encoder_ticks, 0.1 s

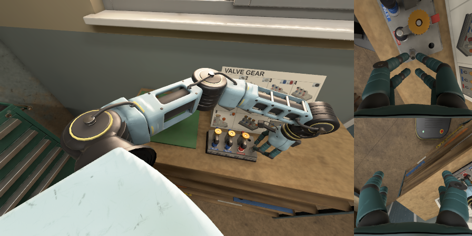R joints -5 135 22 118 -44 80 125, 376 -264 304, 0 0 -100, 0 100 0, 112, tips 19 -66 131, 19 66 131, -19 66 131, -19 -66 131. L joints 86 6 -96 64 -94 93 78, 521 33 82, -4 18 -98, 94 34 2, 12, tips 19 13 130, 19 -15 131, -19 -13 130, -19 12 130. Torso joints 690. Base. Head 51 50. Camera 102 58 566, 40 50 -77, 78 -63 0
1990,3585,2302,3391,1548,2961,3473,112,19,-66,131,19,66,131,-19,66,131,-19,-66,131,3031,2116,958,2775,980,3103,2937,12,19,13,130,19,-15,131,-19,-13,130,-19,12,130,690,0,0,2048,2627,2618

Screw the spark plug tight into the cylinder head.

1990,3585,2302,3391,1548,2961,3473,112,19,-66,131,19,66,131,-19,66,131,-19,-66,131,3027,2116,966,2750,974,3105,3322,13,19,15,131,19,-15,131,-19,-15,131,-19,14,131,690,0,0,2048,2627,2618
